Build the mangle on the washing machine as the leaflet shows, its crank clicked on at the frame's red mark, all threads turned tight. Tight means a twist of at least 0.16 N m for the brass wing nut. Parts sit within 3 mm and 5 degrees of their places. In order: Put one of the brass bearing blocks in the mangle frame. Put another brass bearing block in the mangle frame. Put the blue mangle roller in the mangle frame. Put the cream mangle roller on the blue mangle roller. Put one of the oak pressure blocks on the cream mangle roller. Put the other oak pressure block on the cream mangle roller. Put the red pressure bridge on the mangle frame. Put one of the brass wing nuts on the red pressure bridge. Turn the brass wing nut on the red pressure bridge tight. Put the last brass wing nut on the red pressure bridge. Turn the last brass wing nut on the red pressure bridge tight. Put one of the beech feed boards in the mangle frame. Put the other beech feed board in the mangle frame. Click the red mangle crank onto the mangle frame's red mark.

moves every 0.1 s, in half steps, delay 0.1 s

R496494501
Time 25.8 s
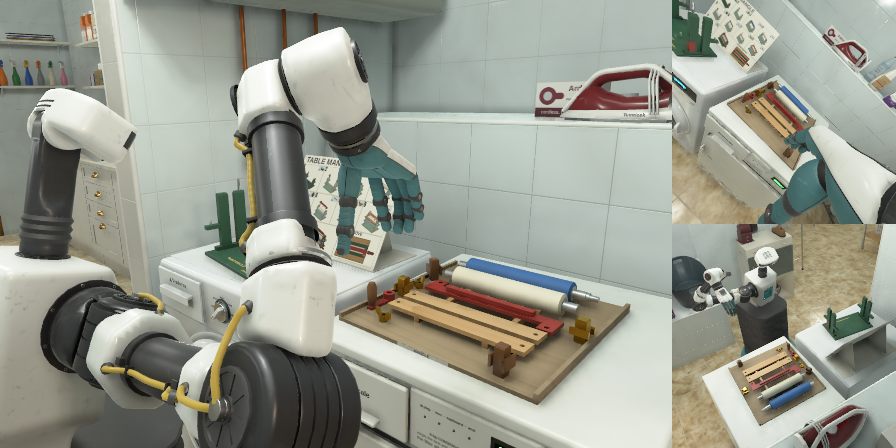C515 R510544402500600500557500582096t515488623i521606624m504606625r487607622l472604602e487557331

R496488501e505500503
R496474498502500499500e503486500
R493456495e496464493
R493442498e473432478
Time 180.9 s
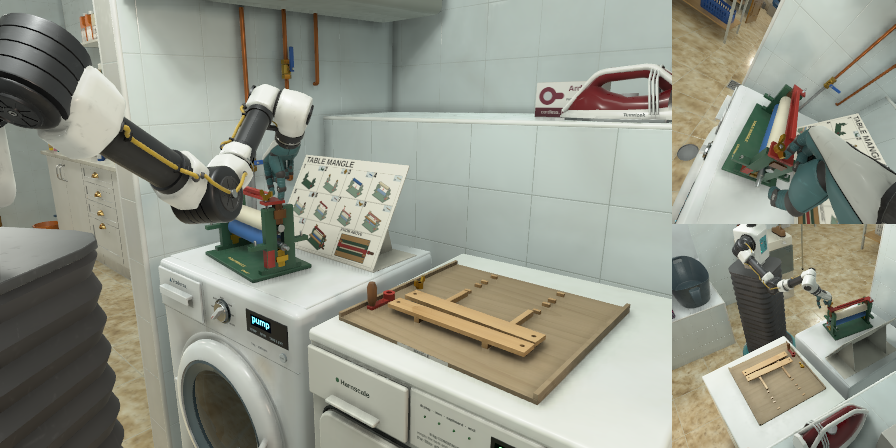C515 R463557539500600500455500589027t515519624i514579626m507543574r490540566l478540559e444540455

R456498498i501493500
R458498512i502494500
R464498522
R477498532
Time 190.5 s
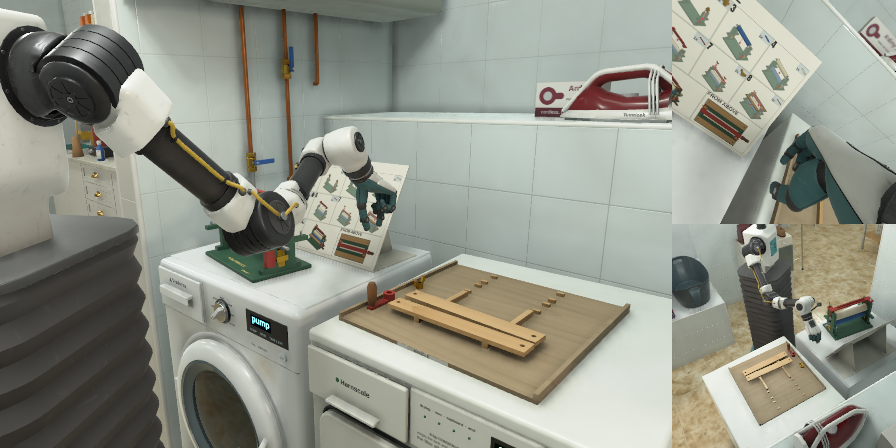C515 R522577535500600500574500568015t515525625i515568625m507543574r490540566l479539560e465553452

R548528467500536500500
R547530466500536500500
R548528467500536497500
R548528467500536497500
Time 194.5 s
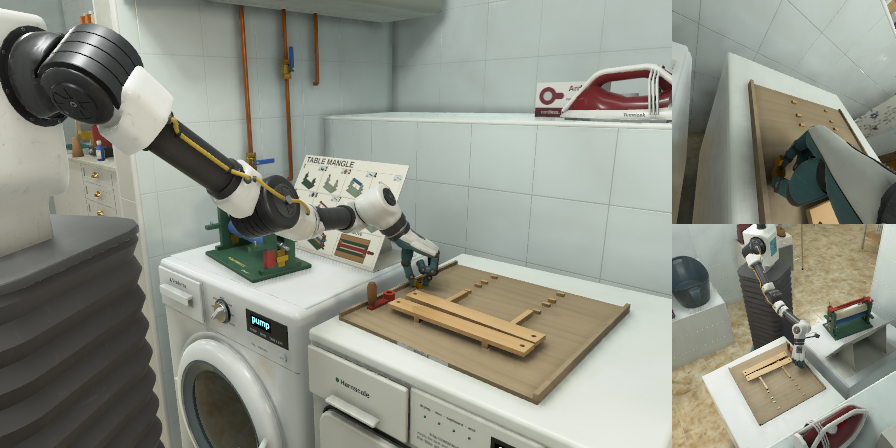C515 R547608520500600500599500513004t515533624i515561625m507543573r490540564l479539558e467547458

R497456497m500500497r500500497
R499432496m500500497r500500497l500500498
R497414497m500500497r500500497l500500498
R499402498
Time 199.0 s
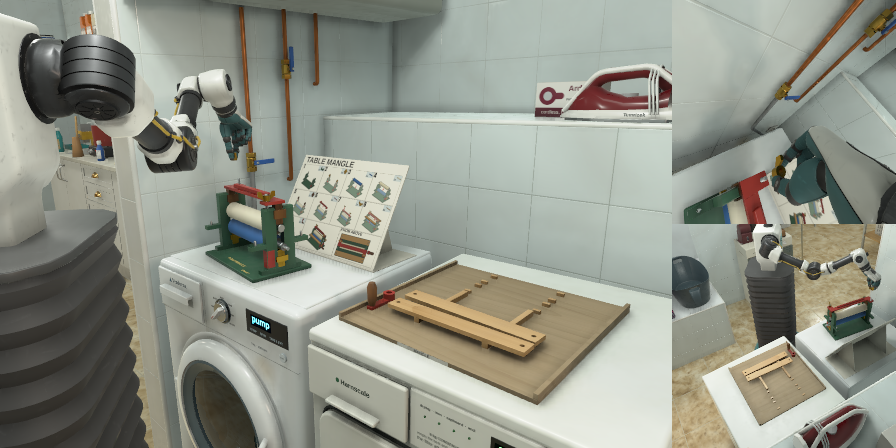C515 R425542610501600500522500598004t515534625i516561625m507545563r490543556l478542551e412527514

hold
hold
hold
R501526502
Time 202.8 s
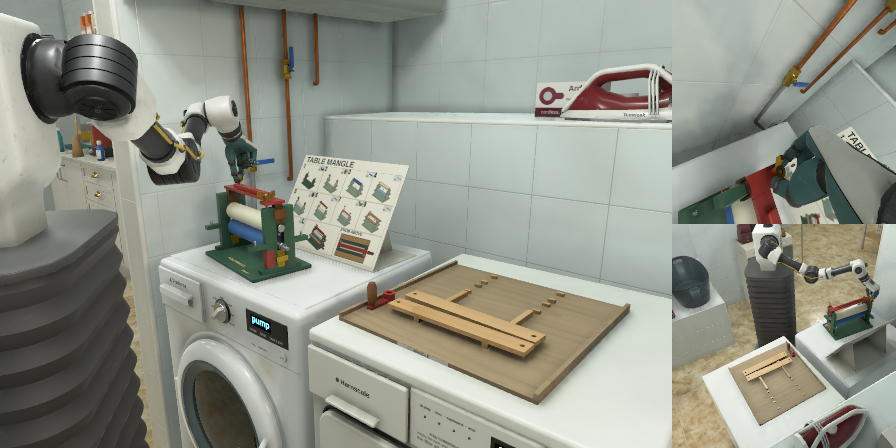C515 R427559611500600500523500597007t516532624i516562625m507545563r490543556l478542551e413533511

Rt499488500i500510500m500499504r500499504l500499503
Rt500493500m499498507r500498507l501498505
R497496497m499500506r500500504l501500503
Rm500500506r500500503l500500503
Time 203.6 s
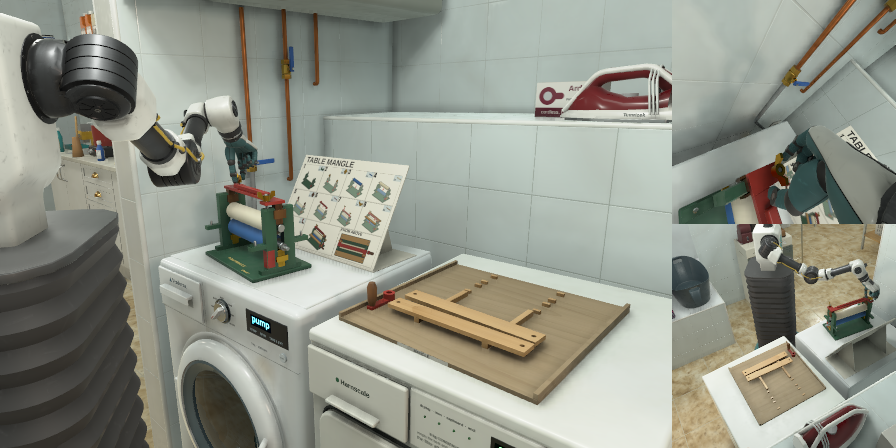C515 R428558610500600500523500597025t515519624i515575626m507543574r490541564l478540558e414535510

R504494458r500499501
R491496463
R479496471l500499501
R467496484
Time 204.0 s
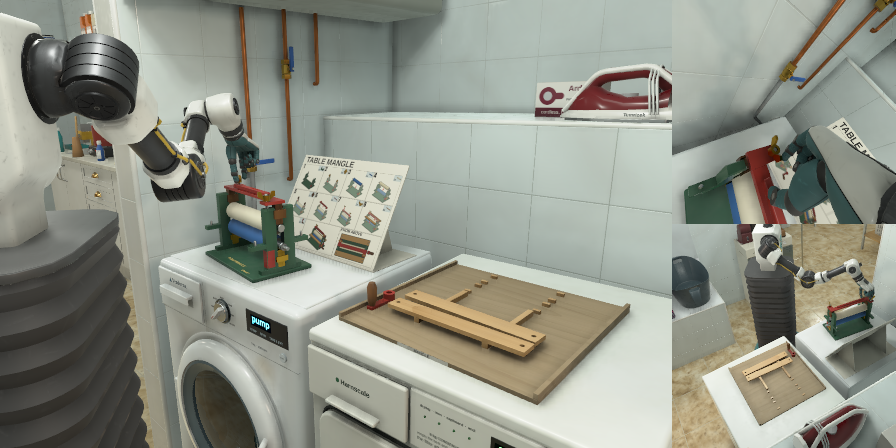C515 R430557603500600501523499597025t515519624i515574626m507543574r490541565l479540559e416542506

R460498500
R460498514i501497500
R466496525
R477496532
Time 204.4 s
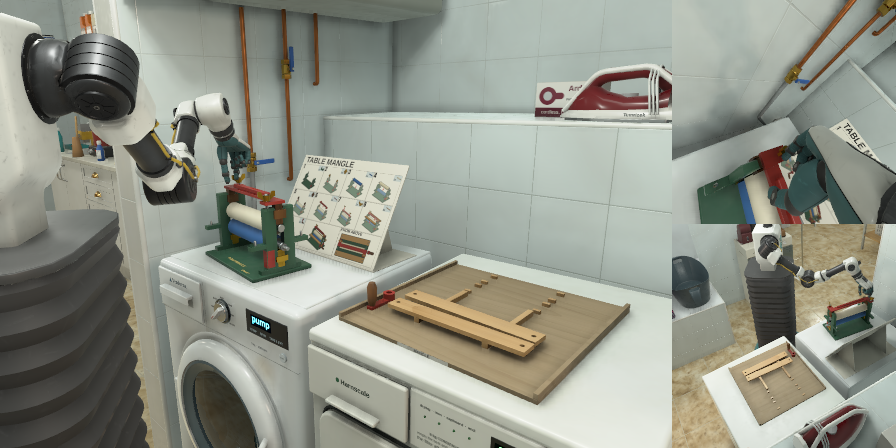C515 R424557601500600500524500597025t515519624i514575625m507543574r490540566l478539559e411542506

R488498536
R505500532
R523498524i500504500
R534496507
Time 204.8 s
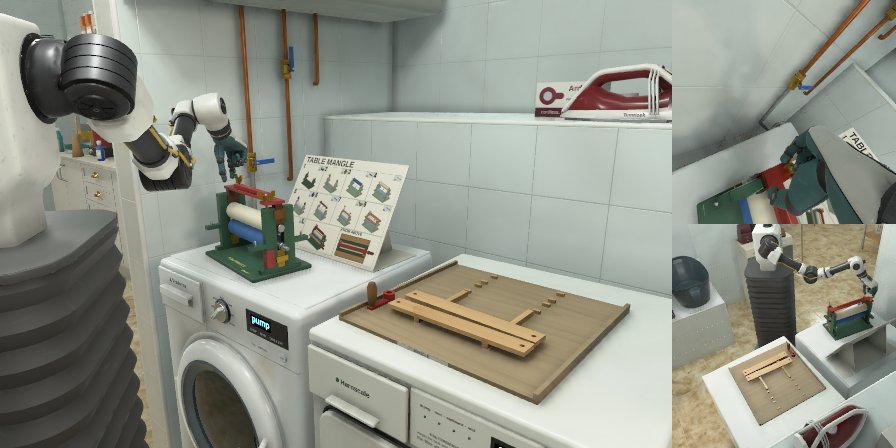C515 R421557608500600500523500597023t515519624i516571625m507543574r490540566l478539560e410535510

R539494490i500504500
R534494475i499504500
R524496466
R509496461
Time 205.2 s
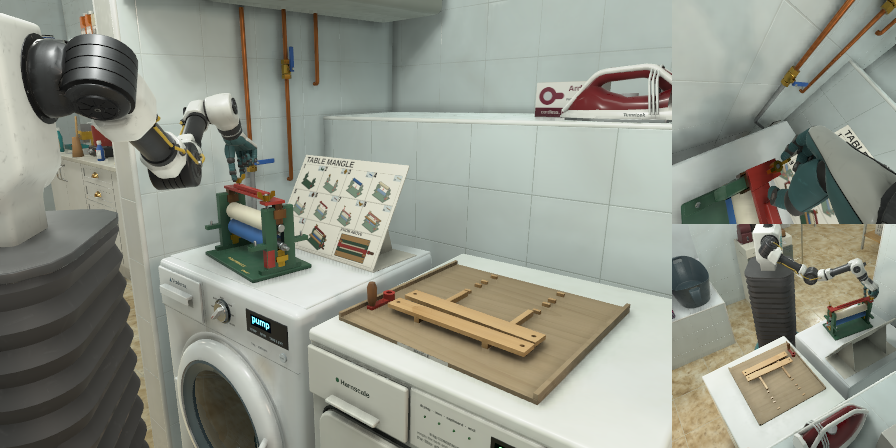C515 R429557608500600500523500597025t515519624i516576625m507543574r490540566l478539560e415536510

R497498461i499498500
R482498468i499496500
R469496479i500494500
R461496493i501493500
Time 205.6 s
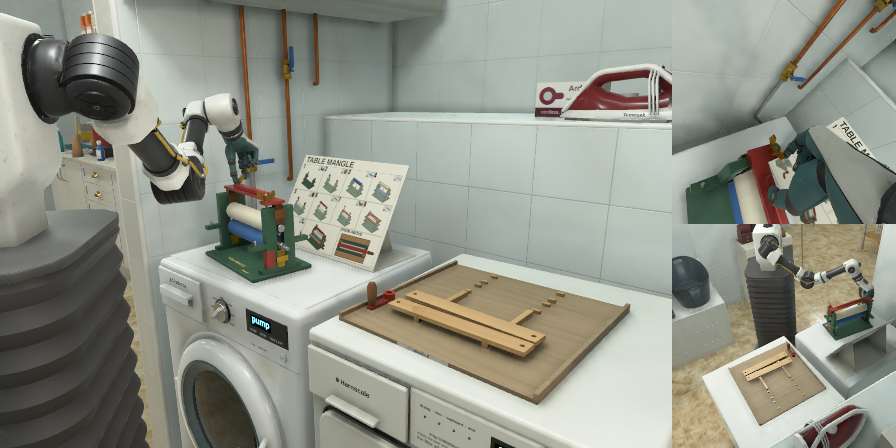C515 R429557601500600501523499597027t515519624i514580625m507543574r490540566l478539560e416543505

R458496507i501493500
R463496522i501494499
R471496532i502494499
R485498535
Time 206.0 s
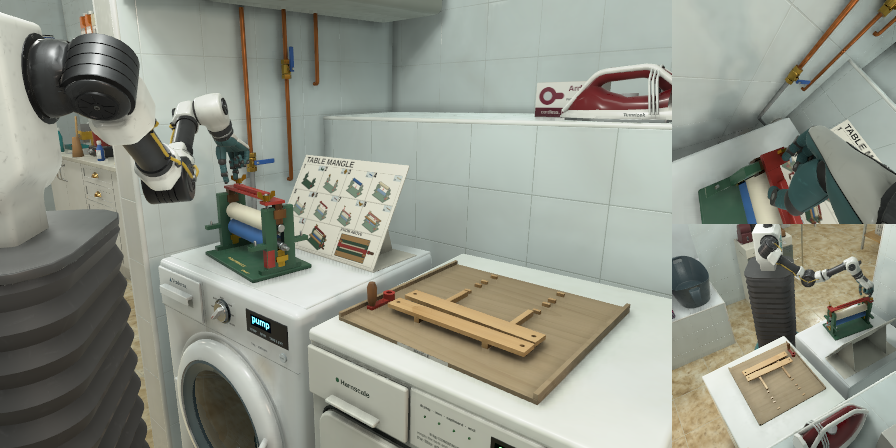C515 R423557602501600500524500597025t515519624i514574625m507543574r490540566l478539560e411541506

R500498534
R520498525i500504501
R533498514i500505501
R537496497i499507501
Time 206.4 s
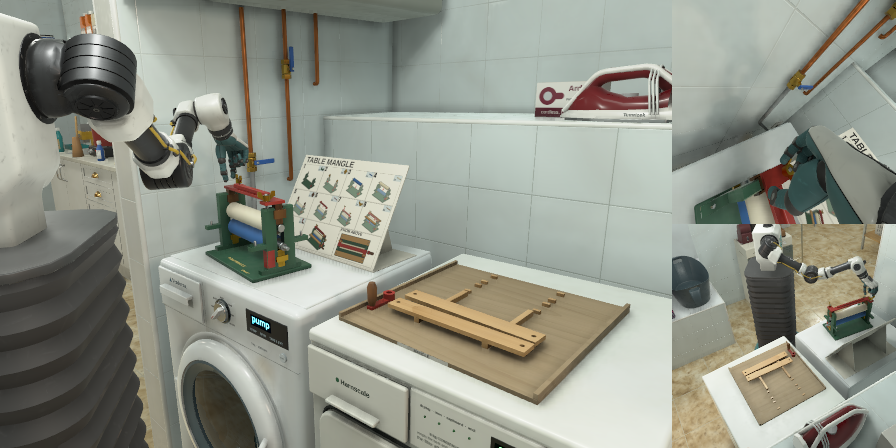C515 R422557609500600500523500597021t515519624i516568624m507543574r490540566l478539560e410535510

R534496482i499506501
R527496469i499506501
R516496462i499503500
R500496460i499500500
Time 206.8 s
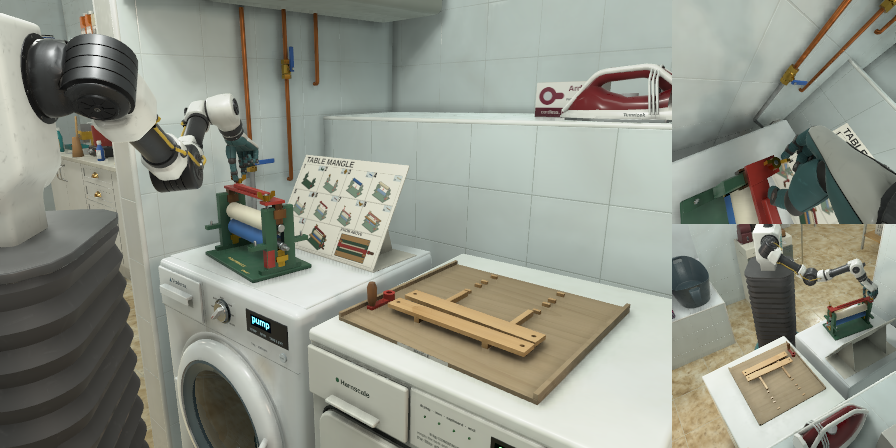C515 R429557607500600500523500597026t515519624i516577626m507543574r490540566l478539560e415537509

R486496462i499497500
R472496474
R462496490i500493500
R459496504i501493499
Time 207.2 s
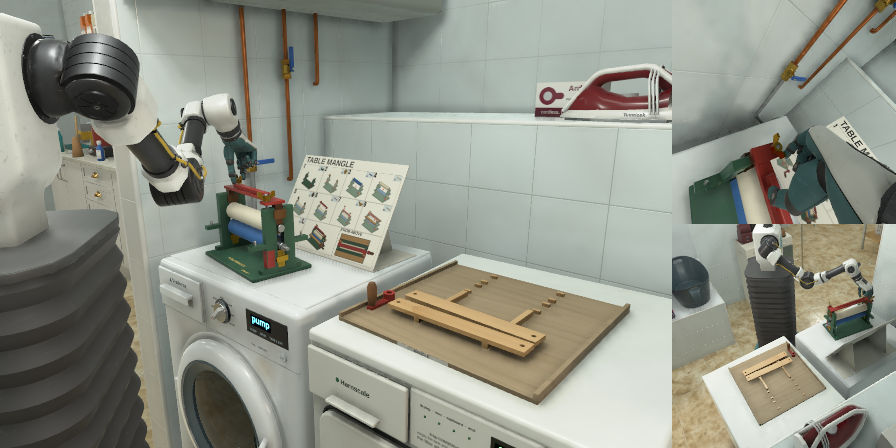C515 R428557600500600501523499597027t515519624i514580626m507543574r490540566l478539560e415543505

R462496518i502493499
R470498530
R481498535i502496500
R491498535
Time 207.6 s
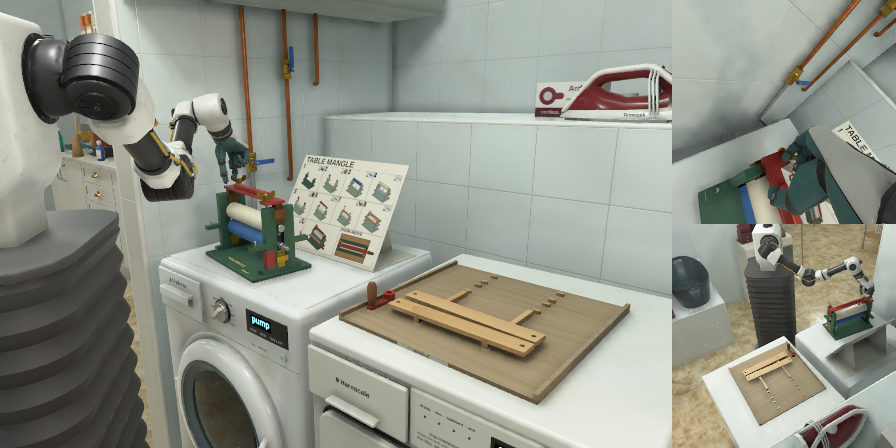C515 R423557602501600500524500597025t515519624i514574625m507543574r490540566l478539560e410540507

R503500531i501503501
R522500520i500505501
R536498504i500506501
R540496486i500507501
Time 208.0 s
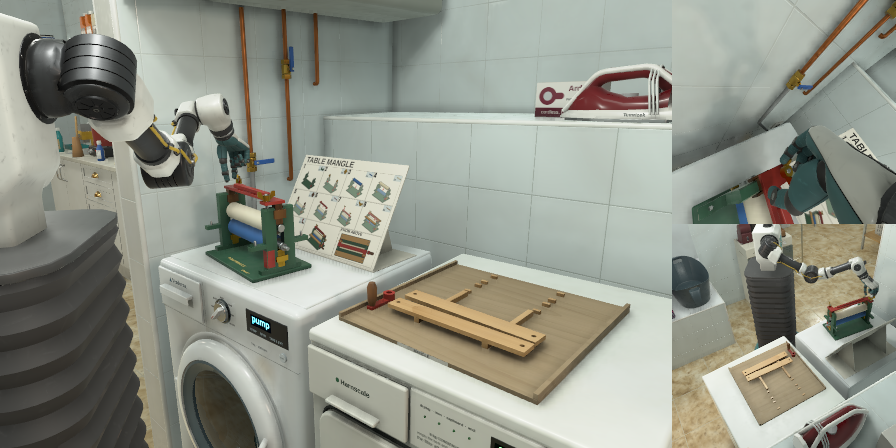C515 R423558610500600500523500597022t515519624i516569625m507543574r490540566l478539560e411534510

R532494471i499507500
R523494462
R507496459
R489496464i499498500
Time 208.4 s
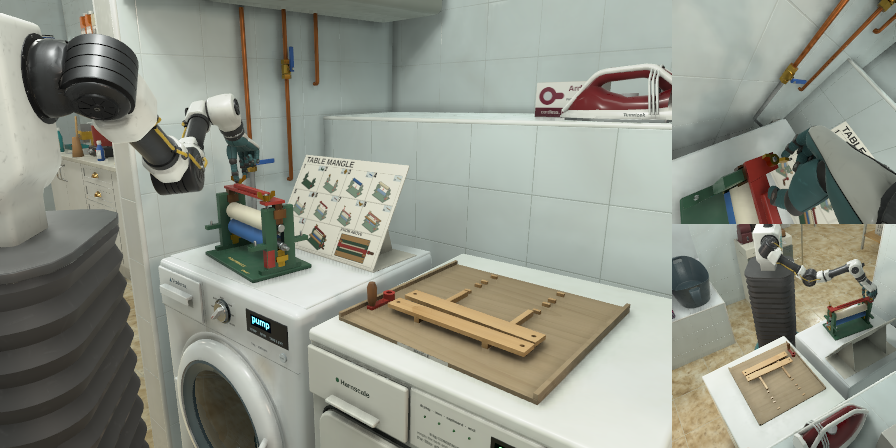C515 R430557606500600501523499597027t515519624i516579626m507543574r490540566l478539560e416539508

R475496471i499496500
R465496485i499494500
R460498500i500492500
R460496514i501492499
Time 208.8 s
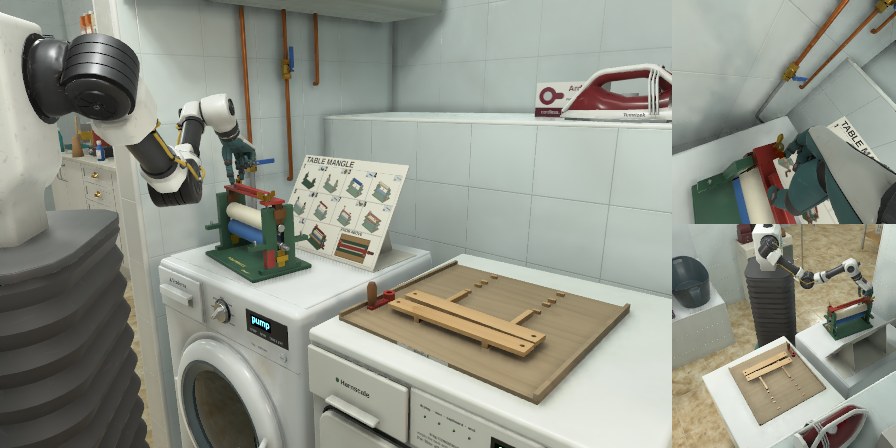C515 R427557600500600501523499597027t515519624i513580626m507543574r490540566l478539560e414543505

R466496525i502494499
R478498533i502495499
R488498536
R497498533i501501501
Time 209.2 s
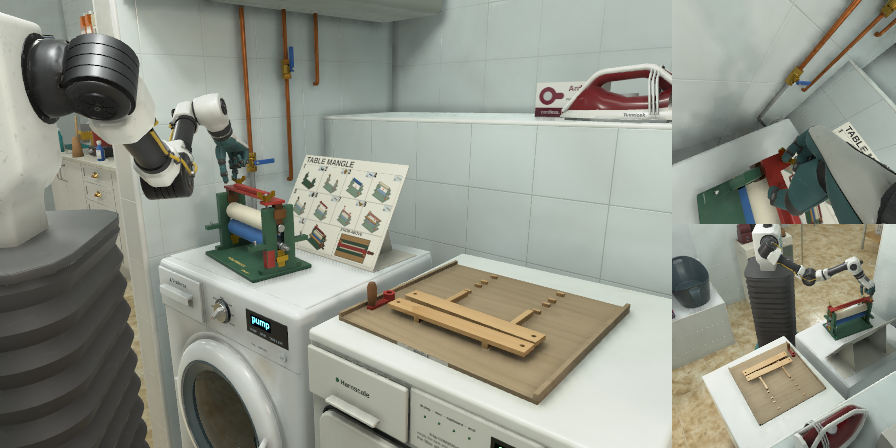C515 R423557604501600500524500597023t515519624i514570624m507543574r490540566l478539560e410539507

R508498527i501506502
R518500515i501510503
R529500503i500516503
R533500486i499521504
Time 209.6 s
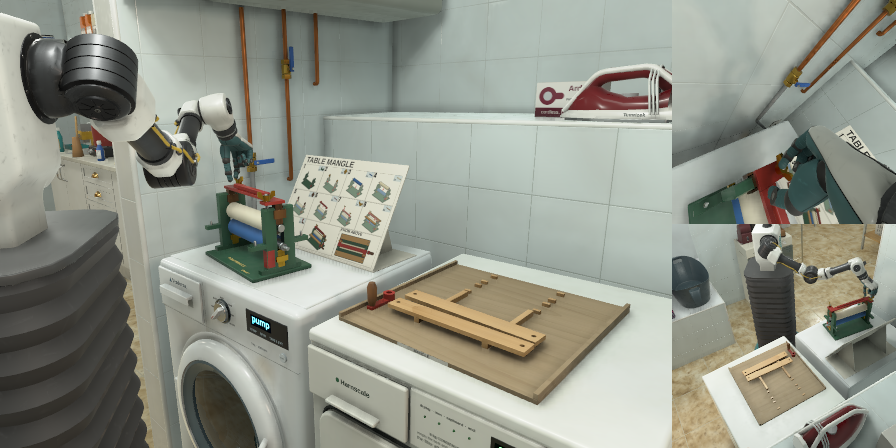C515 R425557608500600500524500597017t515519624i516559622m507543574r490540566l478539560e412535510

R532504471i498522503
R515498469i499504500
R500496470i499496499
R491496476t499499500
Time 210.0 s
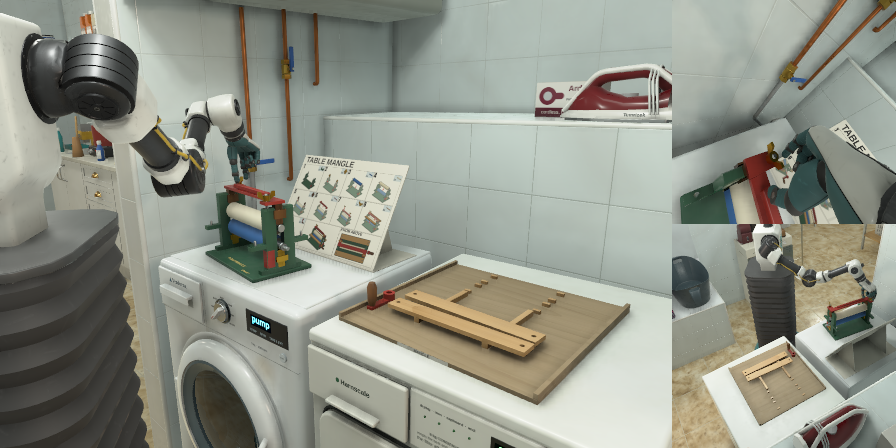C515 R430558606500600500523500597027t516520624i516581626m507543574r490540566l478539560e416539507

R487496481i500496500
R485496488
R483496489
R483496489i501496500
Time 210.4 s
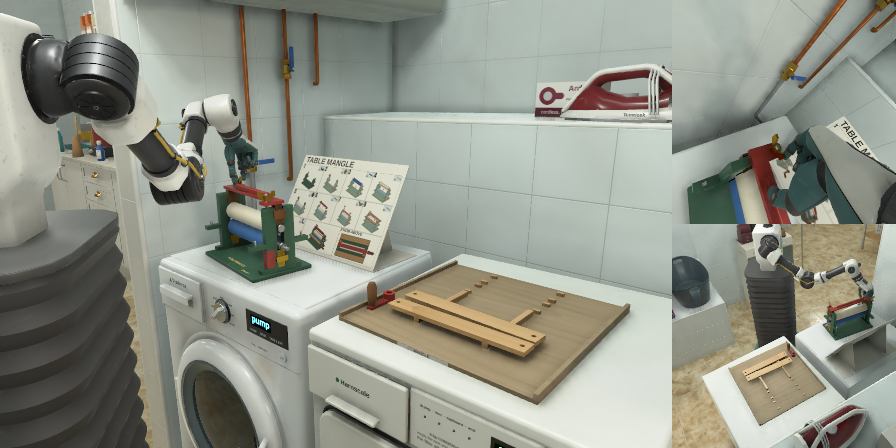C515 R429558601500600500523499597026t515519624i515577626m507543574r490540566l478539560e416543505

R486496490
R489496493i501495499
Ri501495499
hold
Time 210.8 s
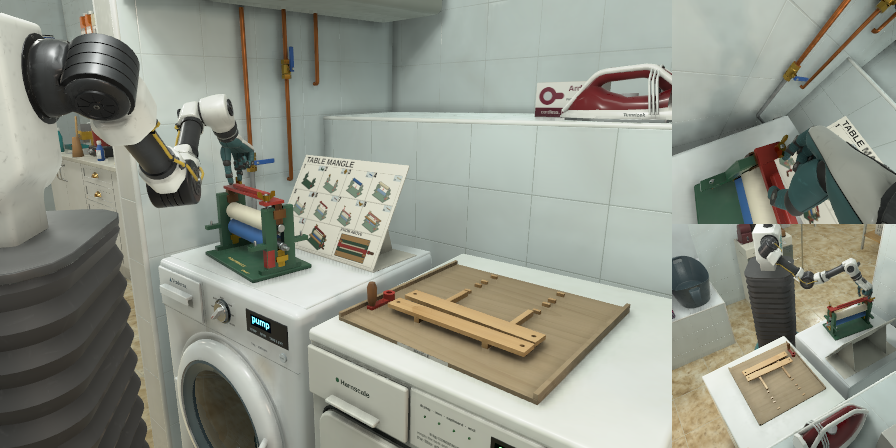C515 R427558600500600500523500597025t515519624i515576626m507543574r490540566l478539560e414544504

hold
hold
R499496498
R504496499i500501500
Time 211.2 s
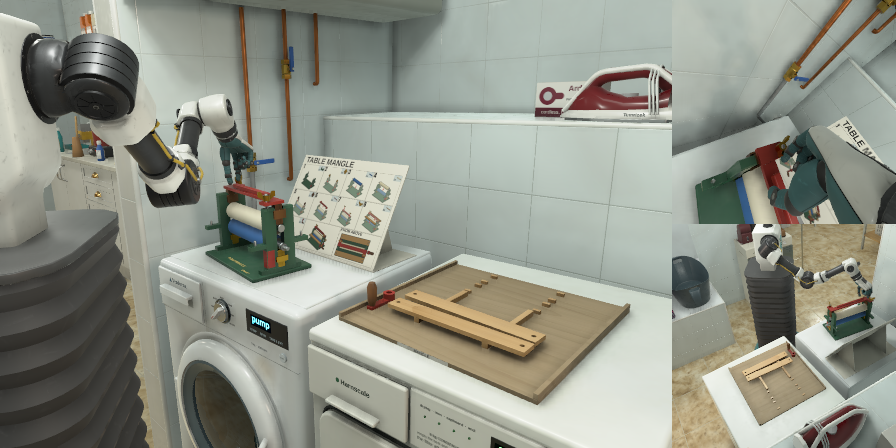C515 R426558600500600500523500597023t515519624i515571625m507543574r490540566l478539560e414544504

R506496500
R506496500i500502501
R504496499
R497496497i500501500
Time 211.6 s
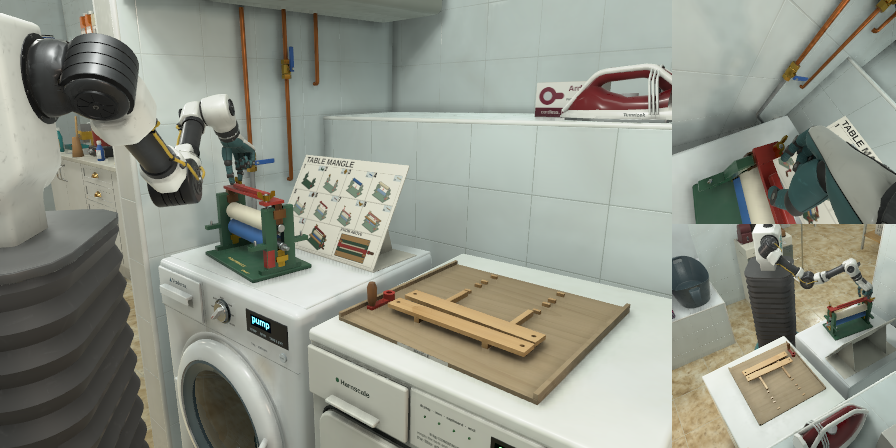C515 R428558600500600500523500597024t515519624i515573625m507543574r490540566l478539560e415543505

R492496496
R490496495
R490496495
R490496497
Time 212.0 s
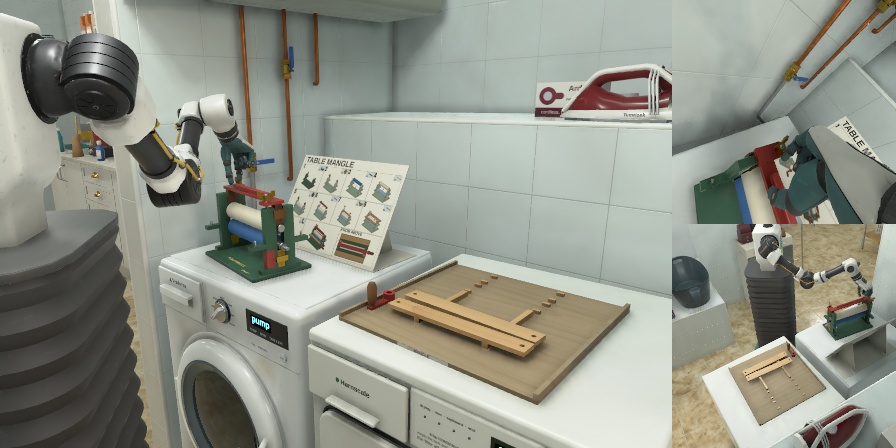C515 R427558600500600500523500597024t515519624i515574625m507543574r490540566l478539560e414543504

R489496498
R487496500
R487496500
R487496500i500501501
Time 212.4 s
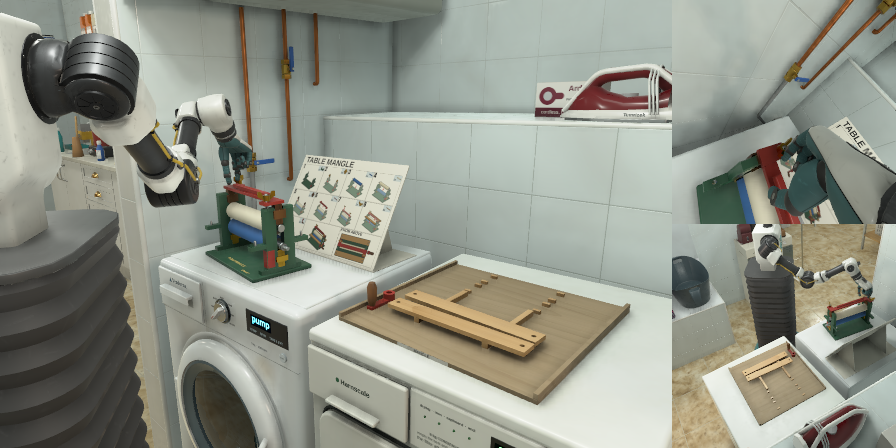C515 R425558600500600500523500597024t515519624i515574625m507543574r490540566l478539560e413543504

R487498500
R488498502
R489498504
R489498504i501500500
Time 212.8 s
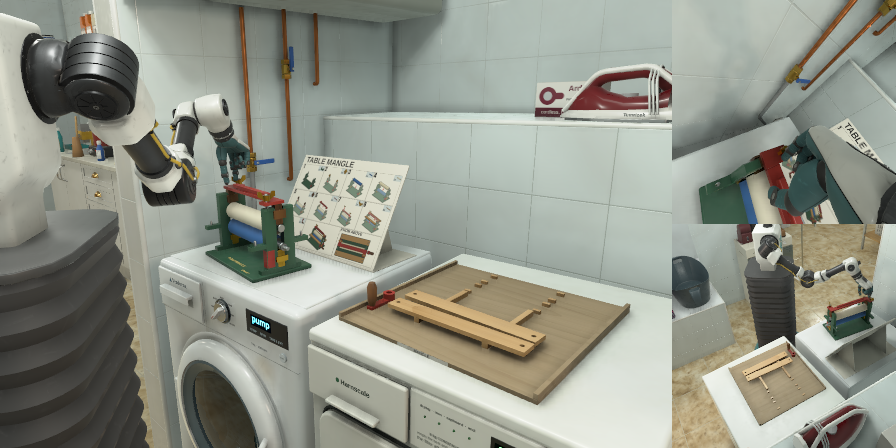C515 R424558600500600500523500597025t515519624i514575626m507543574r490540566l478539560e412543505

R489496504
R489496504
R489496506
R489498506i501501499
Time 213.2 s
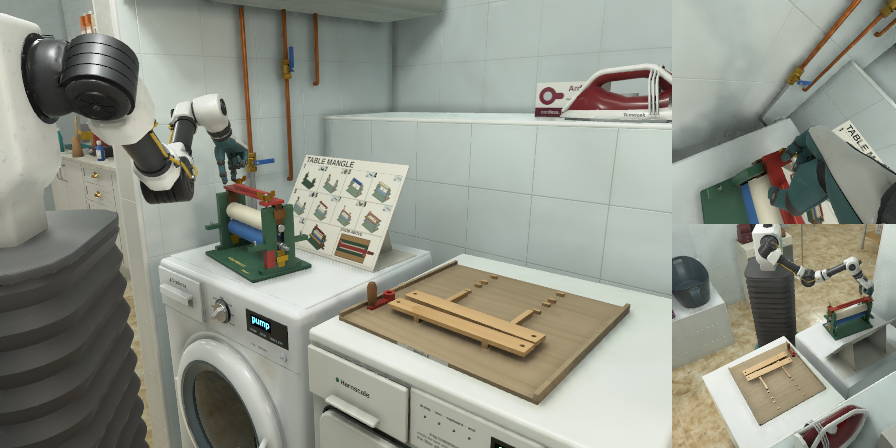C515 R422557602500600500523500597024t515519624i515573626m507543574r490540566l478539560e411542505

R491498505
R494498506
R494498508i500504501
R494496506
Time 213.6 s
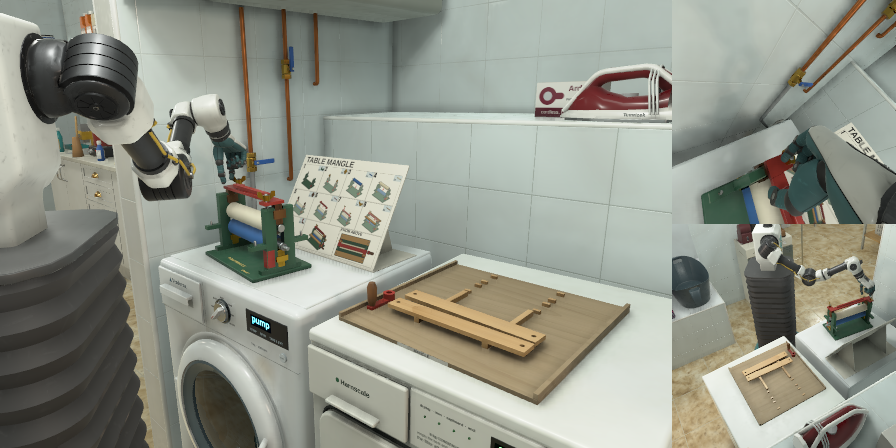C515 R421558603500600500523500597023t515519624i515572624m507543574r490540566l478539560e410541506

R496496506i500504501
R498498505
R498498507i500504500
R498496507
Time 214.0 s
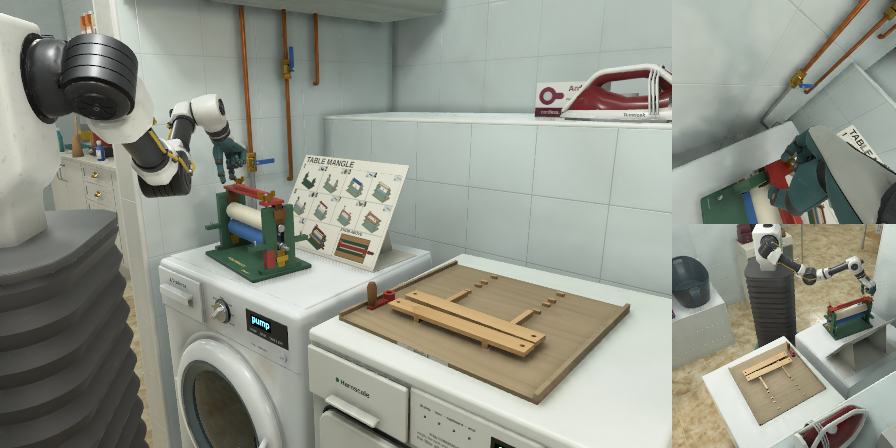C515 R420558605500600500523500597024t515519624i515573625m507543574r490540566l478539560e409539507

R500496506
R500496506
R503496508i499506501
R503496508
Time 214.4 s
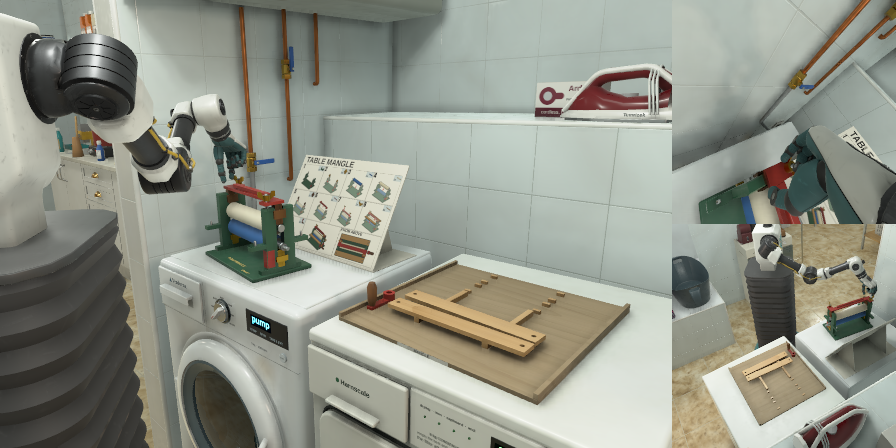C515 R420558607500600500523500597023t515519624i516571625m507543574r490540566l478539560e409537509

R505498507i499508501
R499498498i499510501
Ri499512501
hold
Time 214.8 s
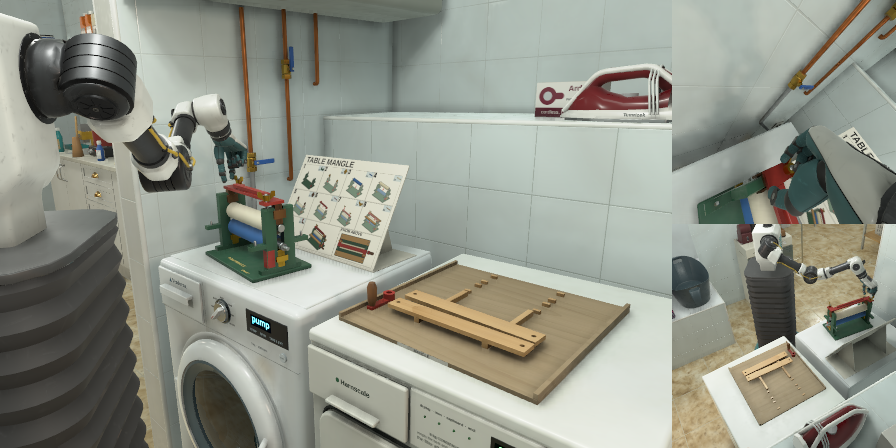C515 R421557607500600500523500597023t515519624i516571625m507543574r490540566l478539560e409537509

Ri499511500
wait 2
R504496505i498511501
R509496507i498512501
R512496510
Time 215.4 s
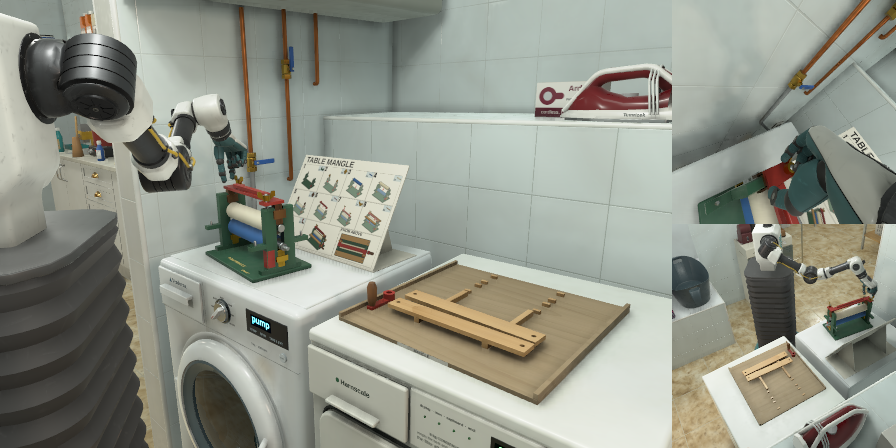C515 R421557607500600500523500597023t515519624i515572625m507543574r490540566l478539560e409537509

R514498510i498514500
R512498509
Ri498517500
Ri498519500
